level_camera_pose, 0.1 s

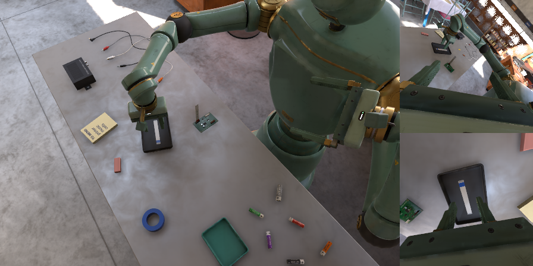R -170 715 457, 0 100 0, -98 0 -19, 44. L 224 454 338, -79 30 54, 39 -43 81, 110. Camera 1614, -2 86 51, 100 2 0
R458679364500600500402500481044 L556614334421530554539457581110

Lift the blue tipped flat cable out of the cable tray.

R458684364500600500402500480044
